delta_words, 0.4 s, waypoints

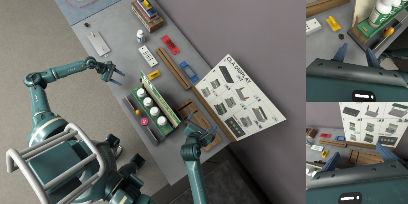R 228 825 144, 44 60 67, 83 0 -55, 110. L -211 1044 454, 72 65 -22, -28 -1 -96, 56. Base. Camera 2005, -1 96 28, 100 1 0

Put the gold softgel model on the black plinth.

R right 24 up 1 near 14 tipaway 1 ccw 2 L right 0 B500500500
